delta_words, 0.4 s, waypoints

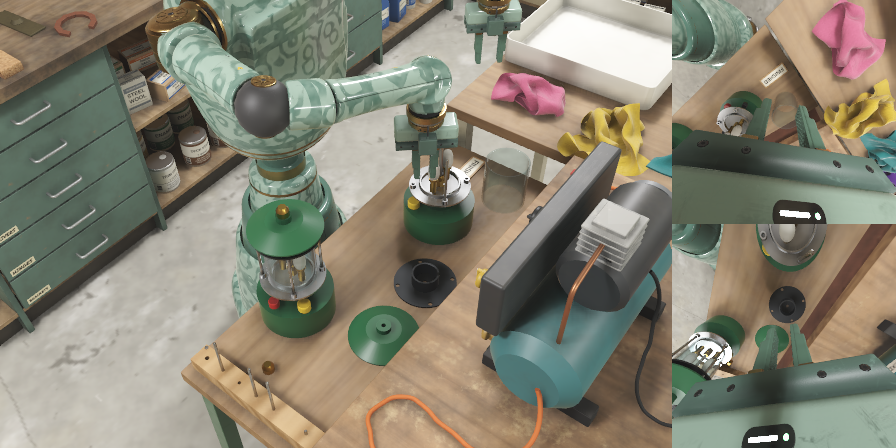R 109 923 1021, 1 100 1, 100 -1 1, 18. L 277 902 1360, 0 100 -1, 100 0 1, 35. Base. Camera 1209, -5 72 69, 100 6 0

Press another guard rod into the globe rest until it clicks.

R left 103 down 41 near 129 ccw 2 open 2 L right 0 tipaway 0 B500500500
